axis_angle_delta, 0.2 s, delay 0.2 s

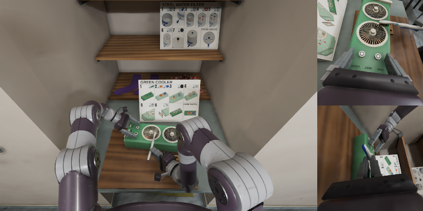R 392 25 138, 72 66 -22, 26 5 97, 10. L 551 138 111, -8 -75 -66, -99 11 0, 90. Base. Camera 24 -1 816, 72 0 -69, 0 -100 0

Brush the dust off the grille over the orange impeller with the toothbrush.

right position: 1.0 4.9 -1.3; rotation: -0.09 0.99 -0.05 0.9; gripper: 0.0
left position: -0.1 0.0 -0.5; rotation: 0.46 -0.89 0.02 0.6
base: 0.0 0.0 0.0
